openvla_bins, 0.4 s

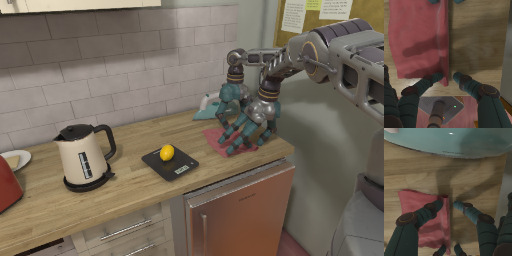R 212 -24 1295, 0 88 48, 93 -17 32, 30, tips 0 -31 232, 37 164 206, 0 28 235, -37 164 207. L 296 66 1127, -7 82 57, 92 -16 34, 30, tips 0 30 232, 37 -164 206, 0 -28 234, -37 -164 207. Camera 640, -3 -88 -48

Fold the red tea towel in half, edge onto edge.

127 129 128 128 128 128 38 128 128 128 128 128 128 128 128 128 128 128 128 129 129 128 128 128 128 38 128 128 128 128 128 128 128 128 128 128 128 128
